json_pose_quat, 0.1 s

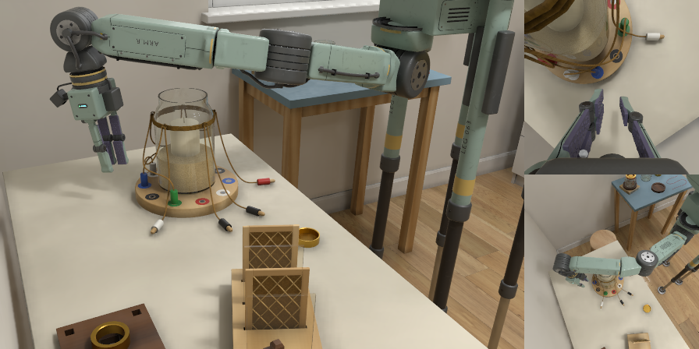R 867 9 85, -12 8 -99, 58 82 0, 27. Base. Camera 965 988 522, -35 -83 -44, -93 38 2
{"arm": {"position": [0.867, 0.009, 0.085], "rotation": [0.072, -0.302, -0.950, -0.022], "gripper": 0.027}, "base": [0.000, 0.000, 0.000]}

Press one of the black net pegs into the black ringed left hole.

{"arm": {"position": [0.868, 0.052, 0.085], "rotation": [0.047, -0.137, -0.989, -0.007]}}
